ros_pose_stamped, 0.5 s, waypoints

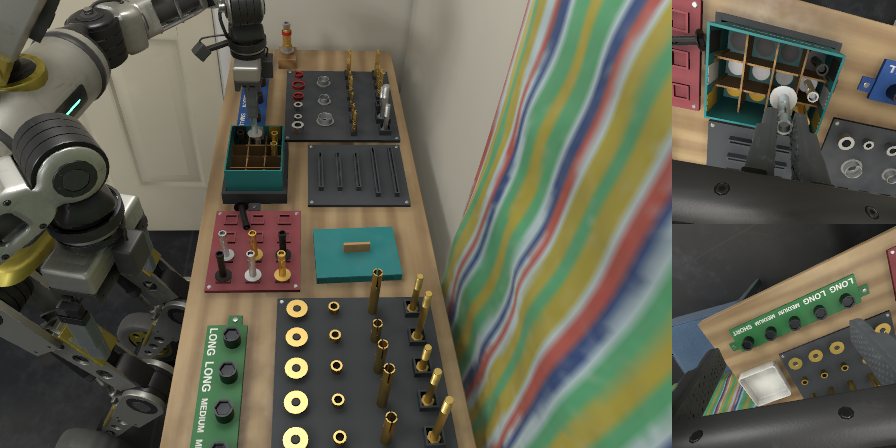R 341 -306 270, 0 0 -100, 0 100 0, 110. L 326 250 156, 0 -1 -100, -21 98 -1, 13. Base. Camera 619 -617 777, -9 68 -72, 99 17 4
right_pose: {position: {x: 0.3414, y: -0.3063, z: 0.2705}, orientation: {x: 0.000, y: -1.000, z: 0.000, w: 0.000}}
right_gripper: {position: 0.1100}
left_pose: {position: {x: 0.3259, y: 0.2499, z: 0.1562}, orientation: {x: 0.103, y: -0.995, z: 0.003, w: 0.001}}
left_gripper: {position: 0.0129}
base: {forward: 0.0000, left: 0.0000, turn_left: 0.000}

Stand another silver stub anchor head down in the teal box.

right_pose: {position: {x: 0.3416, y: -0.3065, z: 0.2703}, orientation: {x: 0.000, y: -1.000, z: 0.000, w: 0.000}}
left_pose: {position: {x: 0.3258, y: 0.2502, z: 0.1220}, orientation: {x: 0.107, y: -0.994, z: -0.004, w: -0.001}}
left_gripper: {position: 0.0079}
base: {forward: -0.0001, left: 0.0000, turn_left: 0.000}
